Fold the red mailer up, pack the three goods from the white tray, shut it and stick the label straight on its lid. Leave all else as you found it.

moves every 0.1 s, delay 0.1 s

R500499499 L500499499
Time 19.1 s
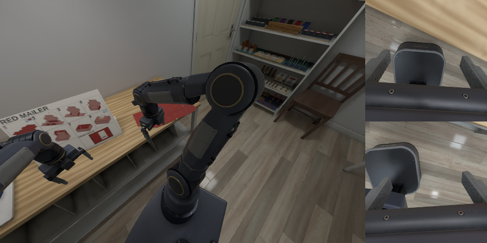C549 R466628342500600500547500588110e525537302 L382643300500600500547500588110e411554233 E437549

B500498500
B500492499
B501485497
B501477495
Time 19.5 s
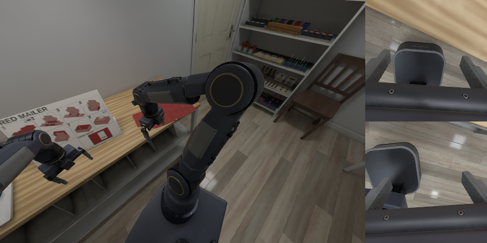C549 R466627342500600500547500588110e525537302 L382642300500600500547500588110e411554233 E437549

B502469494
R502500500 B502462493
B502455492
B502450491
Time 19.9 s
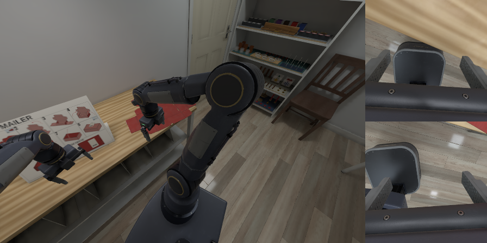C549 R466628342500600500547500588110e524537301 L382643300500600500547500588110e410554231 E437549

B503445490
B503440489
B503437488
B503432487
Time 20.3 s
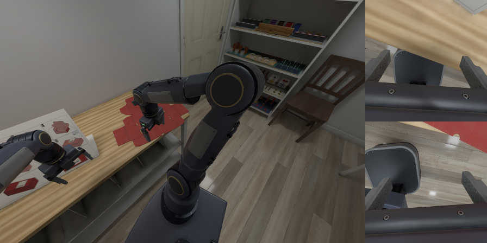C549 R466628342500600500547500588110e524537299 L382643300500600500547500588110e410554230 E437549

B503430487
B503428487
B503428487
B503430487
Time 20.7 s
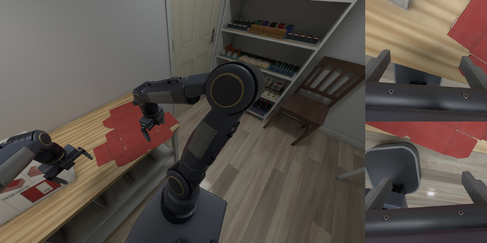C549 R466628342500600500547500588110e523537299 L382642300500600500547500588110e409554229 E437549

B503431487
B503432488
B503434488
B503437488
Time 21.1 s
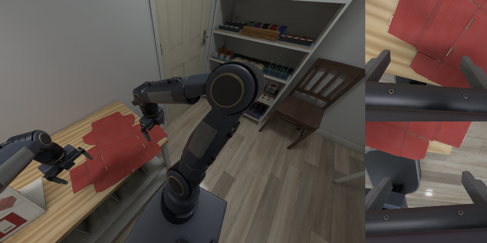C549 R466628342500600500547500588110e524537299 L382642300500600500547500588110e410554229 E437549

B502443489
B502447490
B502454492
B502459493
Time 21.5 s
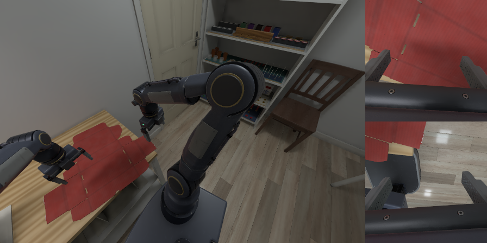C549 R466628342500600500547500588110e524537300 L382642300500600500547500588110e410554230 E437549

B502466494
B501473495
B501482496
B501489498
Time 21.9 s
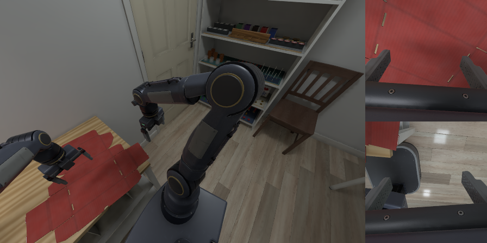C549 R466628342500600500547500588110e525537301 L382642299500600500547500588110e410554231 E437549

hold
hold
hold
hold
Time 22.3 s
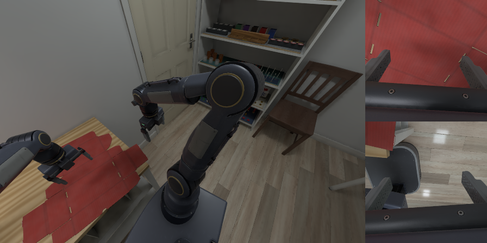C549 R466628342500600500547500588110e525537302 L382642300500600500547500588110e411554233 E437549

hold
E510500
E534500
E566499
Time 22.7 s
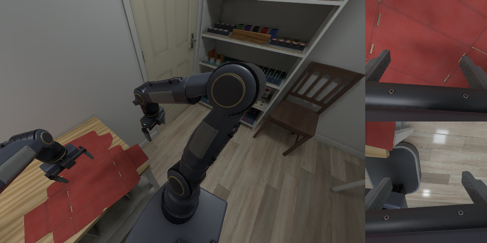C549 R468628343500600500549500587110e527537302 L383642302500600500549500587110e411554235 E439549

E599499
E625499
E640499
E642499
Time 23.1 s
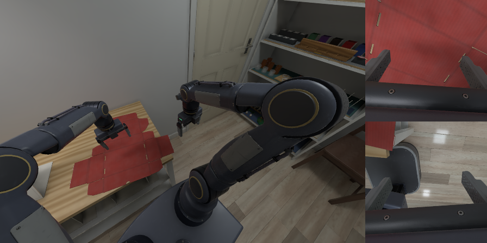C549 R517628345500600500580500560110e553537284 L423643343500600500580500559110e421554270 E463549

E632499
E609499
L499499499 E575499
hold
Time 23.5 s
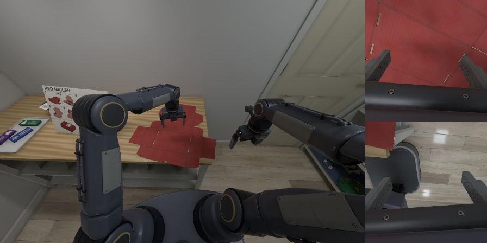C549 R574628319500600500600500509110e573537247 L493643366500600500600500509110e453555305 E494549

R499499499
hold
hold
hold
hold
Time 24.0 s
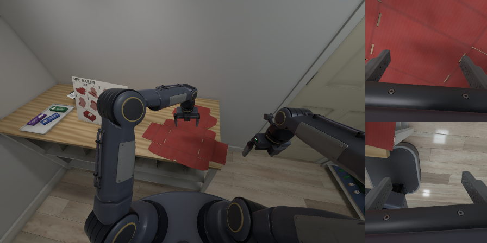C549 R582628311500600500600500499110e574537240 L506643366500600500600500499110e460555309 E500549

hold
R481503509500502500500 L478498490500500501478
R463506519500505500500 L457496480500500501460
R455507523500506500500 L447495477500500501460
R456507523500506500496 L448495476500500501460
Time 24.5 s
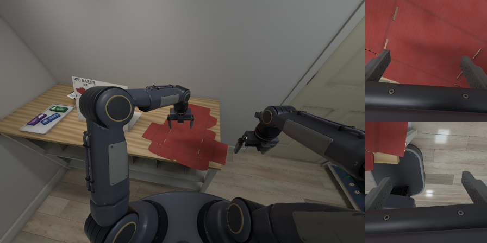C549 R572630316500600500600500495110e576537244 L494642361499600500600501499108e454551305 E500549

R457507523501506500500 L449496476500500501460
R457507524501506500495 L449496477500501502460
R457507523501506500500 L449495477500501502460
R458508523500506500500 L450495477499500502460
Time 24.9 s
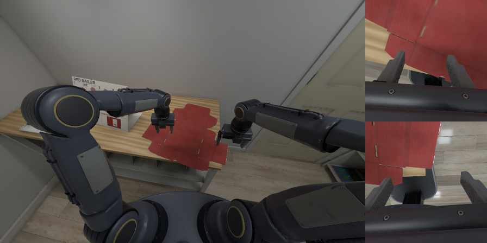C549 R554633327500600500599500485105e578538260 L472640351497600501600503498057e440543294 E500549

R457508523500506501500 L449495476500500502460
R457507523501506501500 L453496478500500502464
R457507523501506500500 L470497486
R458507523501506500496 L490499495
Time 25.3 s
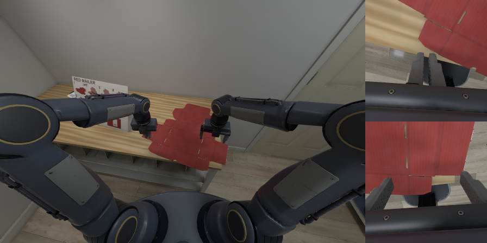C549 R536636337500600500597500476105e575540278 L452639342495600501600505498000e430539281 E500549

R457508524500506501500
R459507523500506501495
R459507522501506500500
R462507521501505500500
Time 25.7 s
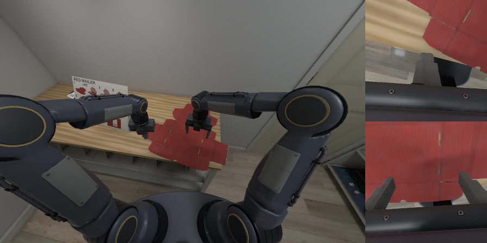C549 R517640348500600499595500467100e565545294 L451639342494600500600506498000e429539280 E500549

R476504513
R491501504
hold
hold
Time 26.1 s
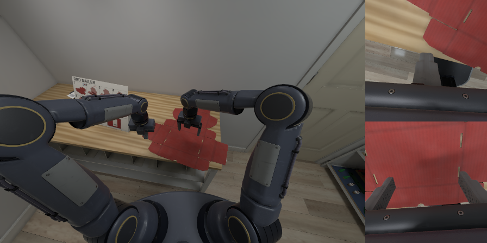C549 R508642353500600500593500464100e557549302 L451639342494600500600506498000e429539280 E500549

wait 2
R501499498
hold
R501499499 L501498499
R501499499
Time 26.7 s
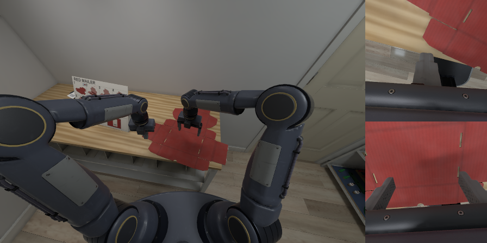C549 R509642353500600500593500464100e557549302 L451639342494600500600506498000e429539280 E500549

L500499499
hold
R500510499
R500530499
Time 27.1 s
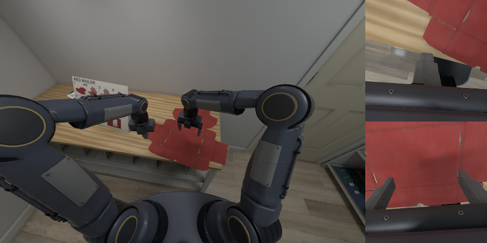C549 R509642353500600500593500464100e557549302 L451638342494600500600506498000e429539280 E500549

R500545499
R500550498
R500541498e493517519
R500526499
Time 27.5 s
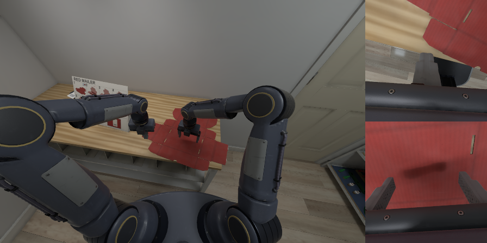C549 R508661352500600500593500464100e554554308 L451638342494600500600506498000e429539280 E500549

R500514499
R500511499
R500508499
R500504499
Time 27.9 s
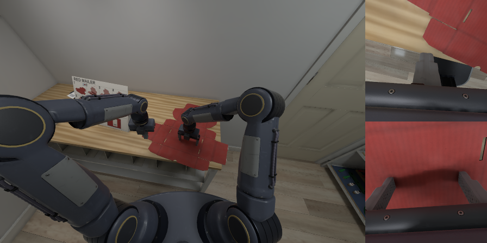C549 R508668352500600500593500464099e552558312 L451638342494600500600506498000e429539280 E500549

hold
hold
R501503500500497500500 L500507496
R501502502500494500500 L500515492
R502502503500492500500 L500518491
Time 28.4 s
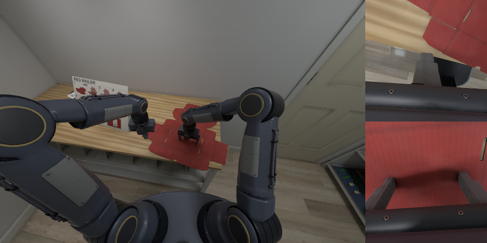C549 R508668353500600500594500465100e552558313 L451639342494600500600506498000e429539280 E500549

R502502502500492500500 L500517492
R502502503500492500500 L500518491
R502502503500492500500 L500518491
R502502503500492500500 L500518491
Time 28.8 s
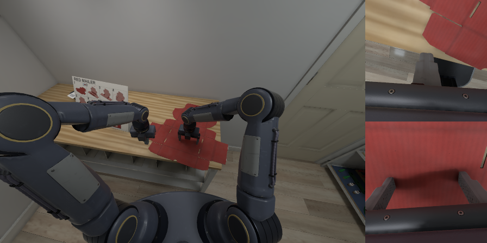C549 R509668354500600500597500476100e554559314 L451648338494600500600506498000e429540282 E500549

R502502502500492500500 L500518491
R501502502501492500500 L501518491
R501502503501492500500 L501518492
R501502503500492500500 L500517492
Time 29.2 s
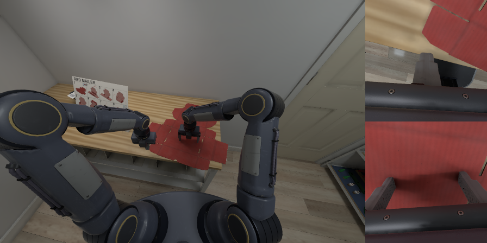C549 R509668355500600500599500487100e555560314 L451656335494600500600506498000e430541286 E500549

R501502503500492500500 L500516492
R501502502 L500509494
R501502500500497500500 L500503497
hold
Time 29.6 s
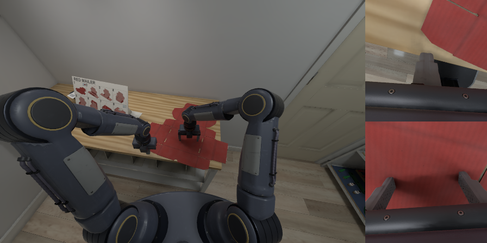C549 R509668356500600500600500497100e555560315 L450662332494600500600506498000e432542289 E500549

hold
R506488493500500500481 L501493519500500499500
R513476486500500500465 L502487539
R522480477 L503490548500500499500
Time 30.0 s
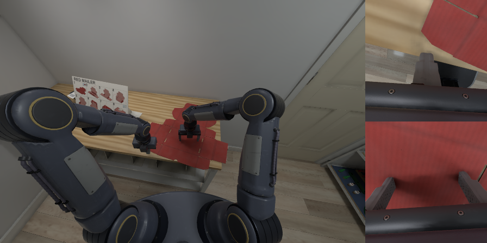C549 R510666355500600500600500498100e556559314 L451662335495600500600505498000e432542290 E500549

R530492469500499500460 L503497549500500499500
R533499466500500500464 L504502548500500499500
R532500465500500500462e523487476 L504503549501500499500
R532500466 L504502548501500499500
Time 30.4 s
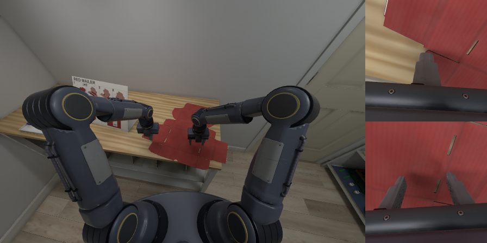C549 R522661343500600500600500498056e565551302 L452660356497600499600503498000e434549301 E500549

R533500465500500500475 L504502549
R533501466 L503502548501500499500
R533501465500500500482 L503503549501500498500
R533500465 L504503550
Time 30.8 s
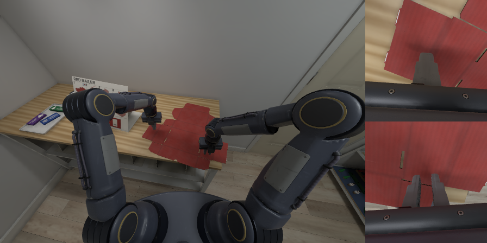C549 R536662328500600501600500498016e573545290 L454661377498600500600502498000e437560314 E500549

R530501468 L504503545
R519506479499500499500 L502507528501500499500
R506511492 L500511509
R500514499 L499513501
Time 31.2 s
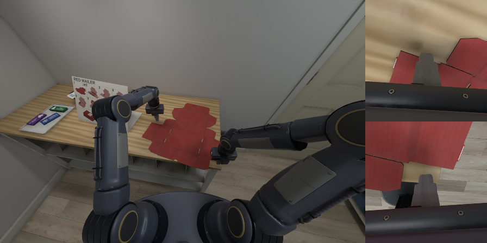C549 R547663316500600501600500498000e578542279 L455663396500600500600500498000e440574325 E500549

R500513500 L499512499
R501507502 L499508496
R502502505 L498502493
R505500508 L494499490
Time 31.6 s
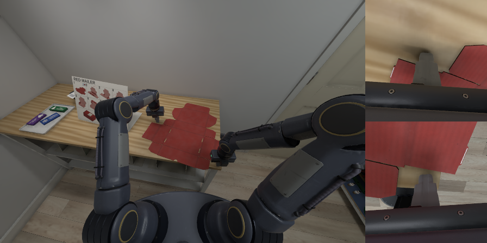C549 R548668316500600500600500498000e577544284 L455668395500600500600500498000e440575326 E500549

R508500511 L492499488
R509499513 L491499487
R508499512 L491499487
R508499513 L491499486
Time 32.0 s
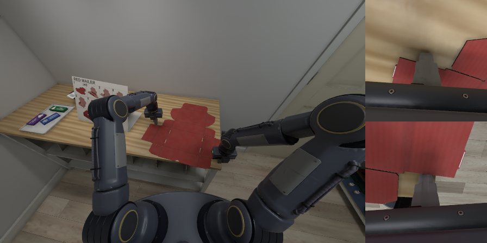C549 R551668321500600500600500498000e579545286 L452668391500600501600500498000e438572323 E500549

R508500513 L492499486
R508500513 L492500485
R507499514 L493500485
R506499514 L494499486
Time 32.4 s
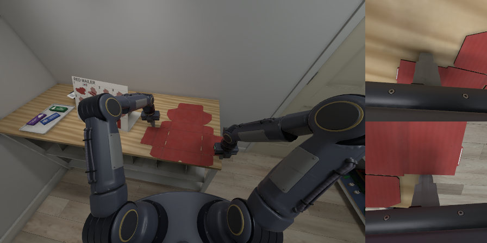C549 R555668327500600500600500498000e580547288 L448668385500600501600500498000e435567320 E500549

R506500514 L494499486
R506500514 L494499485
R506499513 L494499485
R503499507
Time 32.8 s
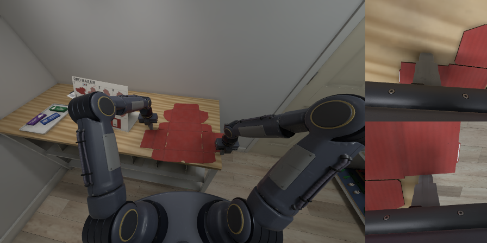C549 R557668333500600500600500498000e581549290 L446668379500600501600500498000e432564317 E500549

L499499497
R500496498 L500496501
R498490497500500500522 L500491500
R484479503 L502482487500500501500
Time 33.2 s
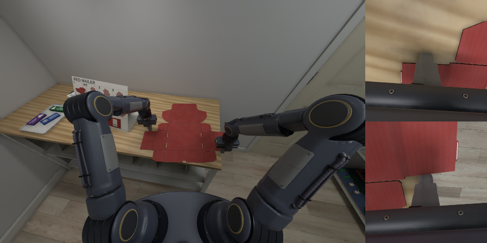C549 R558668335500600500600500498000e582549290 L445668378500600500600500498000e432562315 E500549

R468473510500500500540 L504477471
R457481516500500500540e487502514 L504484461500500501500
R451494520500500500540 L504495455500500502500
R451502522500500500535 L506502455
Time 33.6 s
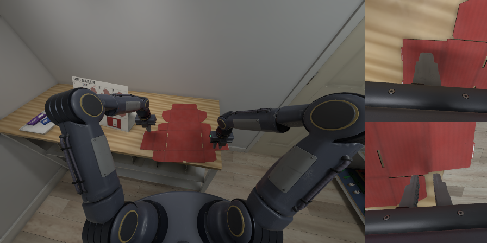C549 R546659339500600500600500498029e578547291 L446660368499600501600501498000e431554307 E500549

R450502522501500500540 L506502454499500501500
R449502521501500500527 L505502454499500501500
R450503521500500501528 L505502454500500502500
R456509519 L506502455
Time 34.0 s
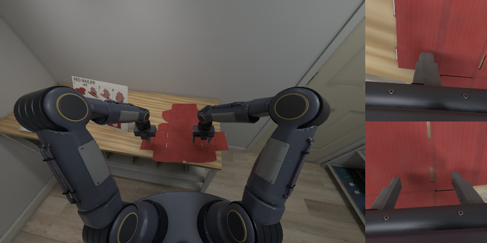C549 R525660349501600500600499498085e566553304 L448662348497600500600503498000e432546297 E500549

R463515516 L506502457499500501500
R478515508501500500500 L503501472
R493510502
R500508500
